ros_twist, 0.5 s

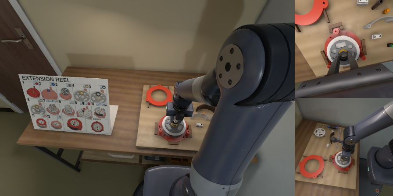R 375 45 897, 0 -1 -100, 1 -100 1, 29. Base. Camera 16 160 1511, 62 4 -78, 7 -100 0

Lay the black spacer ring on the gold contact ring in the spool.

twist: {linear: {x: 0.001, y: 0.005, z: -0.019}, angular: {x: 0.00, y: 0.00, z: 0.00}}
gripper: {position: 0.000}
cmd_vel: {linear: {x: 0.000, y: 0.000}, angular: {z: 0.000}}
